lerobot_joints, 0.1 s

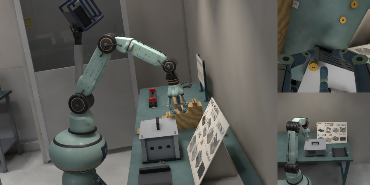R joints 10 21 93 2 53 86, 514 -95 1033, 9 -2 -100, -12 -99 1, 41, tips 0 -28 146, 25 14 146, -24 15 146. Torso joints 276. Base. Camera 454 -1988 1636, -7 97 -24, 99 4 -13
{"j1.pos": 10.4, "j2.pos": 20.8, "j3.pos": 93.0, "j4.pos": 1.6, "j5.pos": 53.4, "j6.pos": 85.8, "grip.pos": 29, "thumb_x.pos": 0.0, "thumb_y.pos": -28.4, "thumb_z.pos": 146.3, "index_x.pos": 24.7, "index_y.pos": 13.9, "index_z.pos": 146.4, "middle_x.pos": -24.1, "middle_y.pos": 14.5, "middle_z.pos": 146.1, "t1.pos": 275.7, "forward.pos": 0.0, "left.pos": 0.0, "turn_left.pos": 0.0}

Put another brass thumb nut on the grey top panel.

{"j1.pos": 11.0, "j2.pos": 25.7, "j3.pos": 89.4, "j4.pos": 2.2, "j5.pos": 47.3, "j6.pos": 63.5, "grip.pos": 28, "thumb_x.pos": 0.0, "thumb_y.pos": -28.3, "thumb_z.pos": 146.2, "index_x.pos": 24.5, "index_y.pos": 13.8, "index_z.pos": 146.4, "middle_x.pos": -24.0, "middle_y.pos": 14.4, "middle_z.pos": 146.0, "t1.pos": 275.6, "forward.pos": -0.1, "left.pos": 0.0, "turn_left.pos": 0.0}
